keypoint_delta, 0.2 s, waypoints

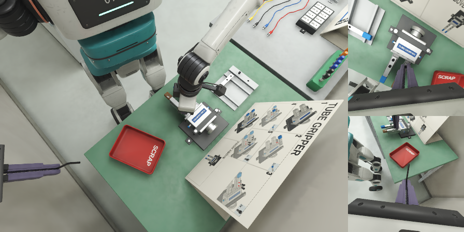R -328 561 39, 55 82 15, 25 0 -97, 4. L 56 640 261, 0 100 0, -13 0 -99, 8. Base. Camera 703, 2 94 34, 100 -3 0

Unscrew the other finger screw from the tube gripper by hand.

R500500500501500495499500504 L501500500510500508490500491 B500500500
